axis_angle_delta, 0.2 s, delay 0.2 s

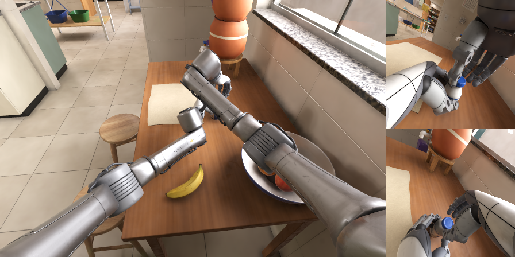R 824 -182 114, 0 0 -100, 69 -72 0, 40, tips 14 22 134, 25 78 135, 6 79 135, -11 79 131. L 824 -183 57, 30 -81 -50, -94 -35 0, 34, tips 14 -24 134, 25 -74 135, 7 -75 135, -11 -71 131. Camera 139 -9 602, 71 -7 -70, -10 -100 0

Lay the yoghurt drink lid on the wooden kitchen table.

right position: -0.1 0.1 -0.2; rotation: -0.61 0.57 0.55 0.2; gripper: 2.9; thumb: 0.1 0.6 0.0; index: 0.0 -0.5 0.0; middle: 0.1 -0.5 0.0; ring: 0.0 -0.5 0.0
left position: 0.0 0.0 0.0; rotation: -0.89 -0.45 -0.12 0.1; gripper: 1.9; thumb: -0.2 -3.2 -1.0; index: -0.2 1.6 -0.5; middle: 0.0 1.0 -0.3; ring: 0.0 0.3 -0.1
